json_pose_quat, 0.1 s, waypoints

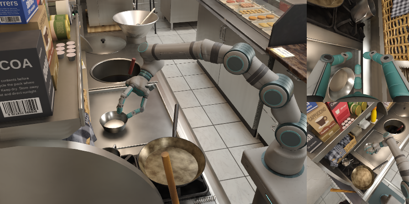R 650 -331 1041, 63 54 -56, 78 -41 48, 40, tips 0 -30 179, 25 15 179, -26 15 179. Camera 755 765 1840, -18 -81 -57, -98 22 0
{"arm": {"position": [0.650, -0.331, 1.041], "rotation": [0.021, -0.698, -0.542, -0.468], "gripper": 0.040, "thumb": [0.000, -0.030, 0.179], "index": [0.025, 0.015, 0.179], "middle": [-0.026, 0.015, 0.179]}}

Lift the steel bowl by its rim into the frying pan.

{"arm": {"position": [0.646, -0.349, 1.039], "rotation": [0.035, -0.746, -0.482, -0.458], "index": [0.026, 0.015, 0.179]}}
